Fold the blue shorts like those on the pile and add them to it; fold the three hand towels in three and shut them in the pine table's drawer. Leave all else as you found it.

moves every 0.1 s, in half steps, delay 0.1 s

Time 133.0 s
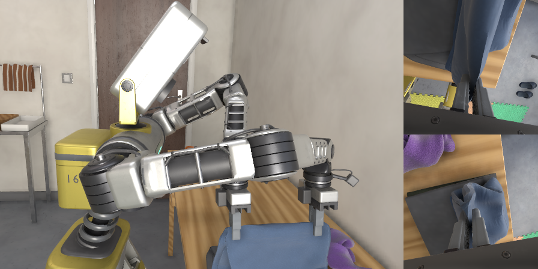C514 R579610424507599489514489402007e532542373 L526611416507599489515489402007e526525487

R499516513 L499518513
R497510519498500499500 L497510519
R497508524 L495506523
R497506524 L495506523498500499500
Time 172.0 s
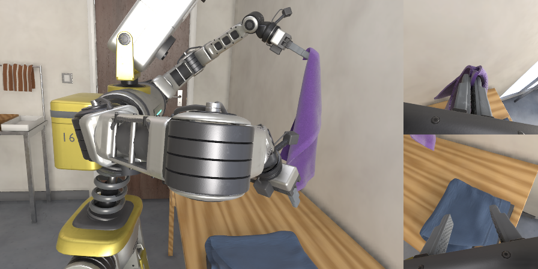C514 R553581417545574549574500433060e505526323 L588497504585547475471500404004e490507554

B499500517
B499500516
B499500515
B500500514
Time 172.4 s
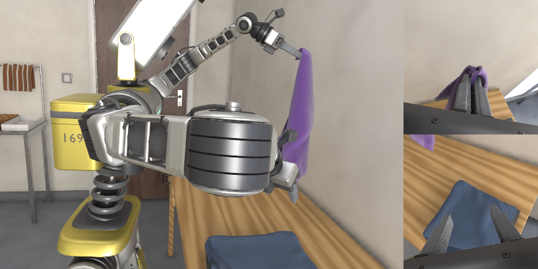C514 R554581423542574552578500437060e510526326 L583497512586547479476500403004e484507556

B500500513
B499500511
B499500509
B500500507
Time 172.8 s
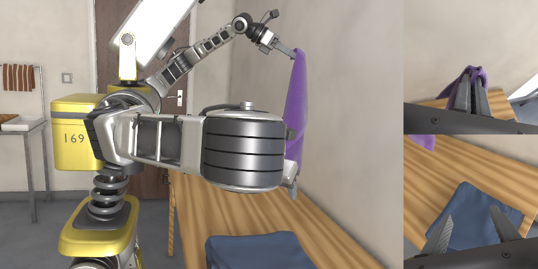C514 R554581426541574553579500439060e514526328 L581497516586547482479500402004e480507557

B500500505
hold
hold
hold
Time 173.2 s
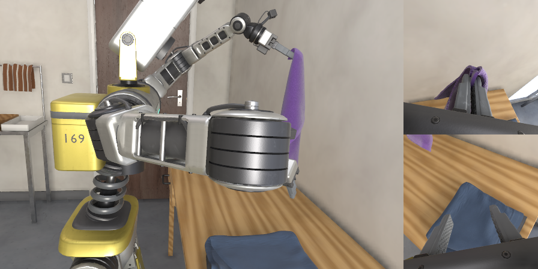C514 R554581427540574553580500440060e514526329 L580497517586547482480500402004e479507558

hold
hold
hold
hold
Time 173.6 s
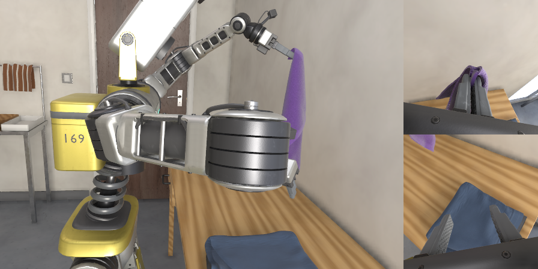C514 R554581427540574553580500440060e514526329 L580497517586547482480500402004e479507558

hold
hold
hold
hold
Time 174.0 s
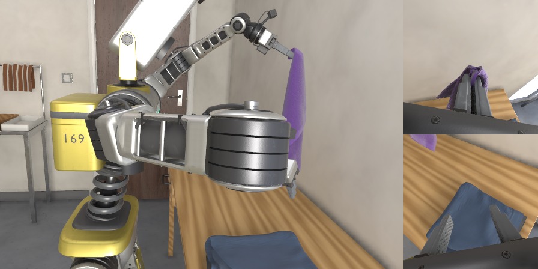C514 R554581427540574553580500440060e514526329 L580497517586547482480500402004e479507558

hold
hold
hold
hold
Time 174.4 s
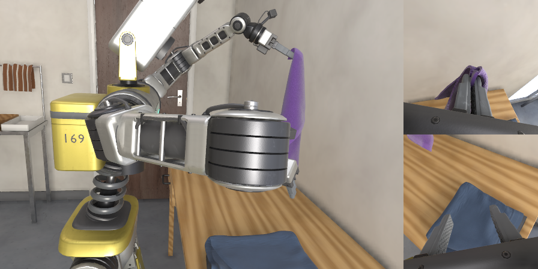C514 R554581427540574553580500440060e514526329 L580497517586547482480500402004e479507558

hold
hold
hold
hold
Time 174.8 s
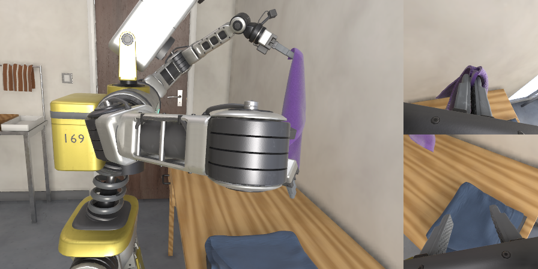C514 R554581427540574553580500440060e514526329 L580497517586547482480500402004e479507558

hold
hold
hold
hold
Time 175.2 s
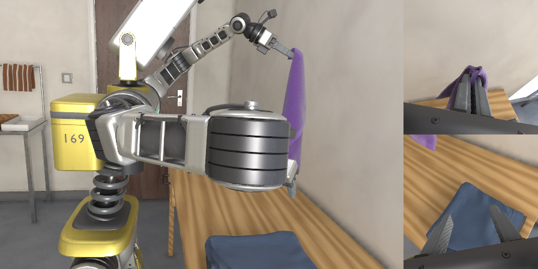C514 R554581427540574553580500440060e514526329 L580497517586547482480500402004e479507558

hold
hold
hold
hold
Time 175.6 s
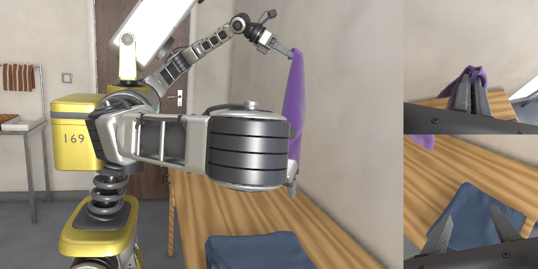C514 R554581427540574553580500440060e514526329 L580497517586547482480500402004e479507558

hold
hold
hold
hold
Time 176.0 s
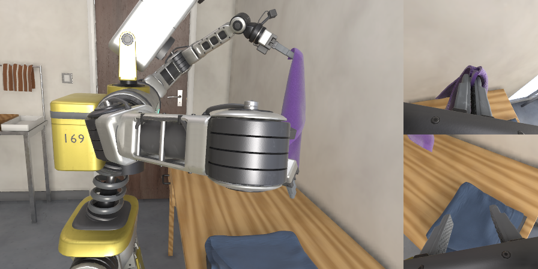C514 R554581427540574553580500440060e514526329 L580497517586547482480500402004e479507558

hold
hold
hold
hold
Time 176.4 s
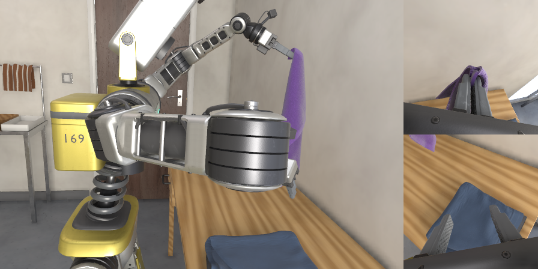C514 R554581427540574553580500440060e514526329 L580497517586547482480500402004e479507558

hold
hold
hold
hold
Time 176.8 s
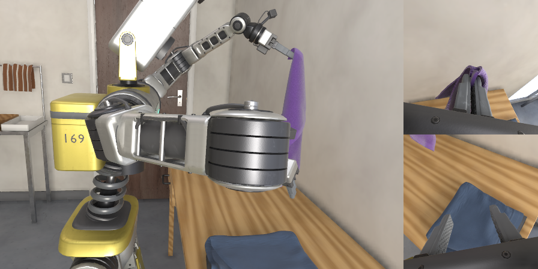C514 R554581427540574553580500440060e514526329 L580497517586547482480500402004e479507558

hold
hold
hold
hold
hold
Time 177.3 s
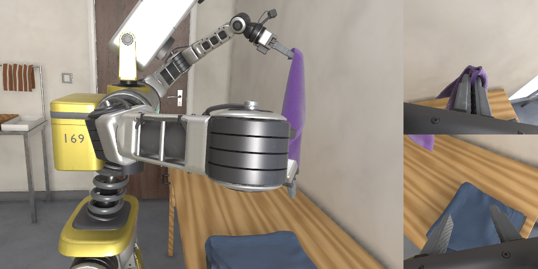C514 R554581427540574553580500440060e514526329 L580497517586547482480500402004e479507558

hold
hold
hold
hold
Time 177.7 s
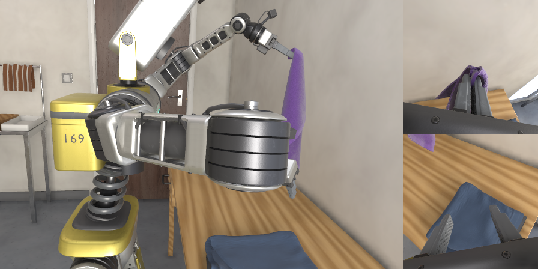C514 R554581427540574553580500440060e514526329 L580497517586547482480500402004e479507558

hold
hold
hold
hold
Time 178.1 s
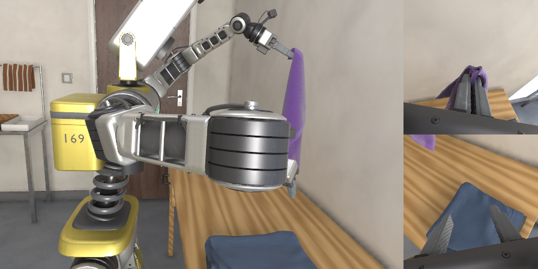C514 R554581427540574553580500440060e514526329 L580497517586547482480500402004e479507558

hold
hold
hold
hold
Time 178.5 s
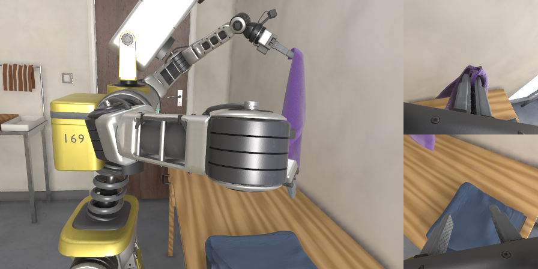C514 R554581427540574553580500440060e514526329 L580497517586547482480500402004e479507558

hold
hold
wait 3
B500500498
B500500496
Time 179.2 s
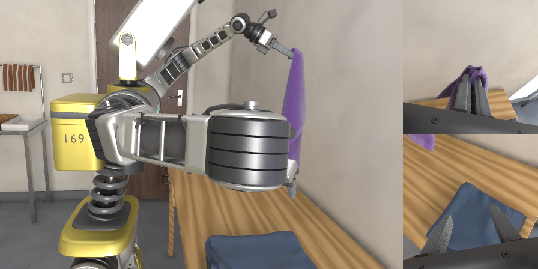C514 R554581427540574553580500440060e514526329 L580497517586547482480500402004e479507558

B500500494
B500500492
B500500491
B500500489
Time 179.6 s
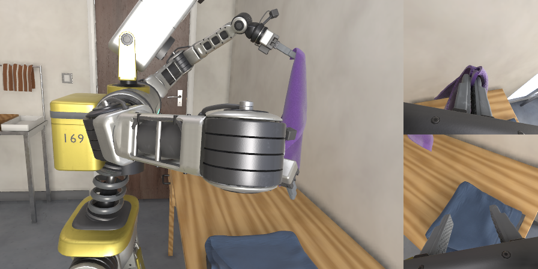C514 R554581425541574552579500438060e512526327 L582497514586547481478500402004e482507557

B501500487
B501500486
B500500485
B500500484
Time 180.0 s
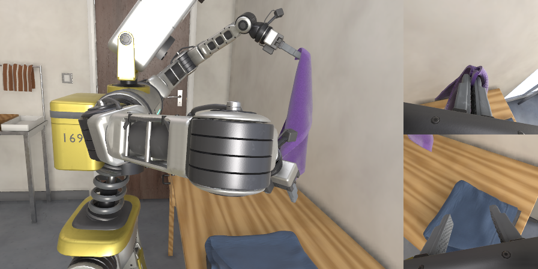C514 R554581421543574551576500435060e507526325 L585497509585547477474500403004e487507555

B500500484
B500500483
B501500483
B501500483
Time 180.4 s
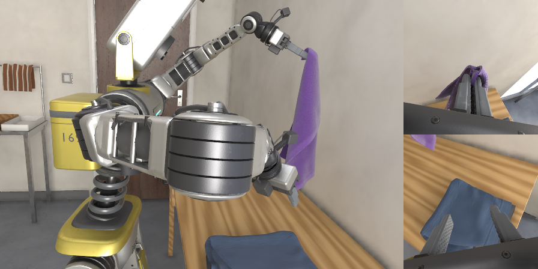C514 R552581415546574548573500431060e502526322 L588497502584547473470500405004e493507553

B500500483
B500500483
B500500484
B501500485
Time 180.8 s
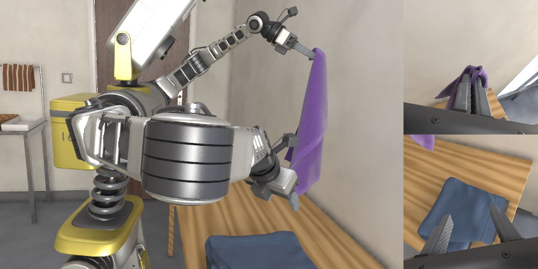C514 R551581410548574546569500428060e496526319 L592497494583547469465500406004e499507551

B501500486
B500500487
B500500489
B500500491
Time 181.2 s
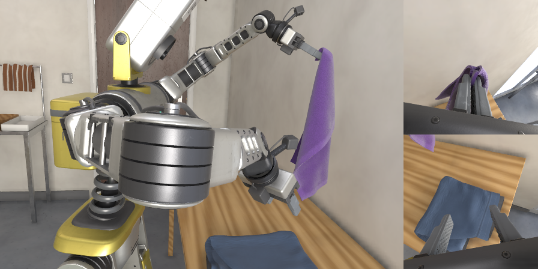C514 R550581405550574544566500425060e492526317 L594497488581547466461500408004e503507548

L500500500500502500500 B500500492
B500500494
B500500496
hold
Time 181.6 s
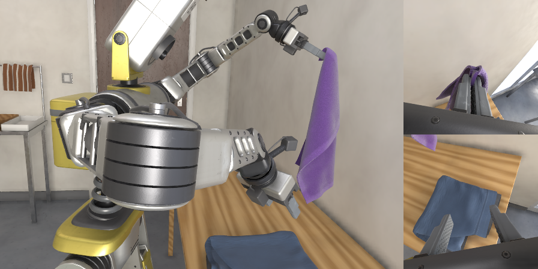C514 R550581403551574543564500424060e489526317 L595497485580547464459500409004e506507547

hold
hold
hold
hold
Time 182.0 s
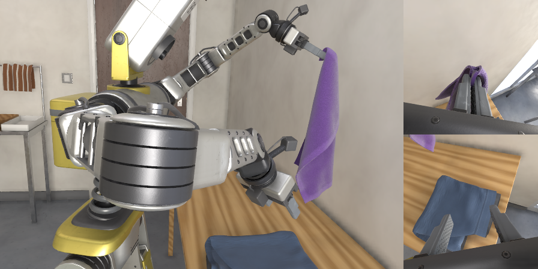C514 R550581403551574543564500423060e489526317 L595497485580547463458500409004e506507547

hold
hold
hold
hold
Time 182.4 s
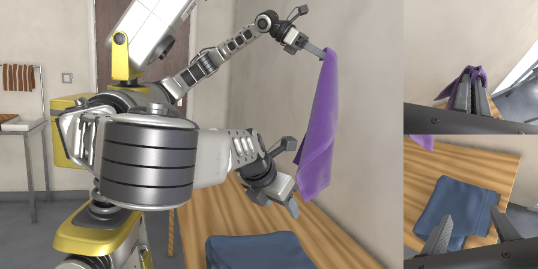C514 R550581403551574543564500423060e489526317 L595497485580547463458500409004e506507547

hold
hold
hold
hold
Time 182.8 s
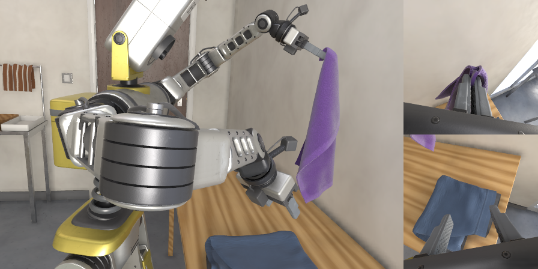C514 R550581403551574543564500423060e489526317 L595497485580547463458500409004e506507547

hold
hold
hold
hold
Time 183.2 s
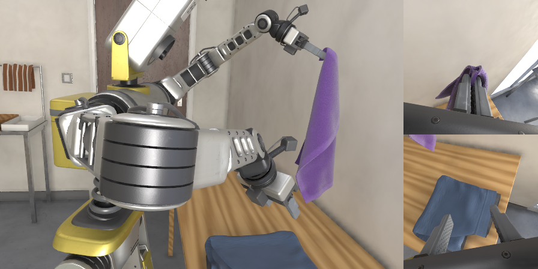C514 R550581403551574543564500423060e489526317 L595497485580547463458500409004e506507547

hold
hold
hold
hold
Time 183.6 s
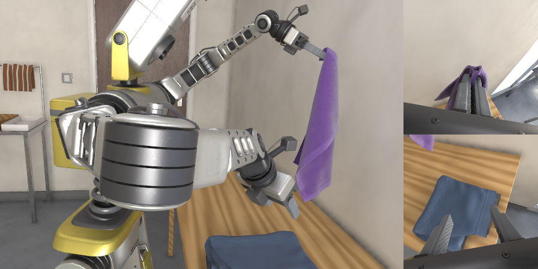C514 R550581403551574543564500423060e489526317 L595497485580547463458500409004e506507547

hold
hold
hold
hold
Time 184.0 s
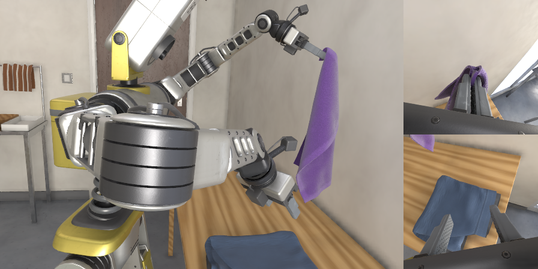C514 R550581403551574543564500423060e489526317 L595497485580547463458500409004e506507547

hold
hold
hold
hold
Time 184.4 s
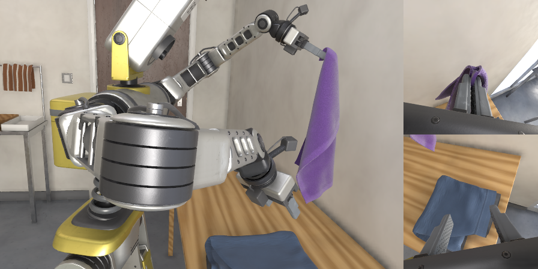C514 R550581403551574543564500423060e489526317 L595497485580547463458500409004e506507547

hold
hold
hold
hold
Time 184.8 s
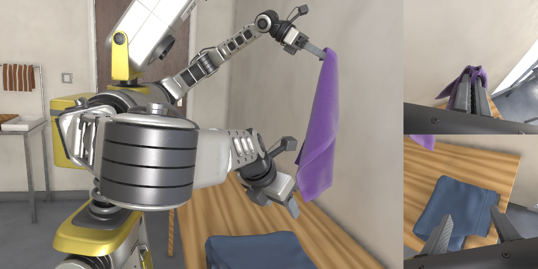C514 R550581403551574543564500423060e489526317 L595497485580547463458500409004e506507547

hold
hold
B500500504
B500500516
B500500533
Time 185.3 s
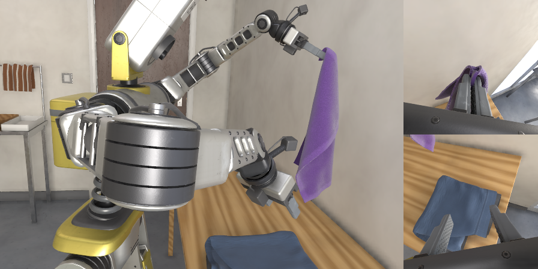C514 R550581405550574544566500425060e491526317 L594497488581547465460500408004e503507548

R501500503 L500500504 B500500549
L498500506 B500500559
R501500503 B500500563
B500500559
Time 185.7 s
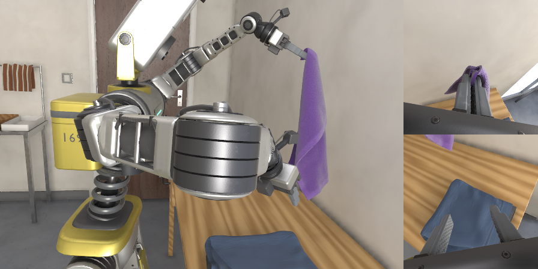C514 R554581423542574551577500437060e511526327 L584497512586547478475500403004e484508556

L500500500500498500500 B500500550
L501500498 B500500535
R499500497 B500500517
L500498496
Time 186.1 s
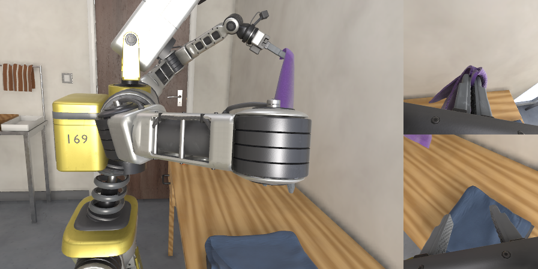C514 R555581435536575556584500446060e523526334 L574497527587547488487500401004e470508560

R500500496 L503498495 B500500500
L501500498 B500500502
B500500505
L499500502 B500500507
